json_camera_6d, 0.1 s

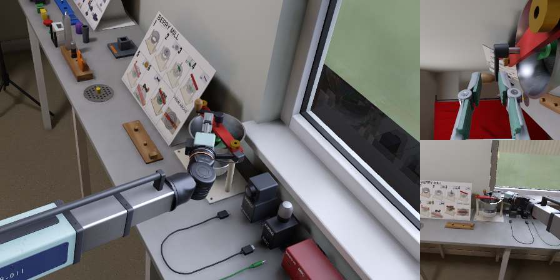R -6 -47 1355, 9 -65 76, -9 75 65, 26. Camera 1089, 9 -75 -65
{"arm": {"position": [-0.006, -0.047, 1.355], "rotation": [0.991, 0.132, -0.008, -0.095, 0.752, 0.653], "gripper": 0.026}}

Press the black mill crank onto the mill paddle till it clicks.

{"arm": {"position": [-0.005, -0.064, 1.307], "rotation": [0.991, 0.131, -0.009, -0.093, 0.752, 0.653], "gripper": 0.066}}
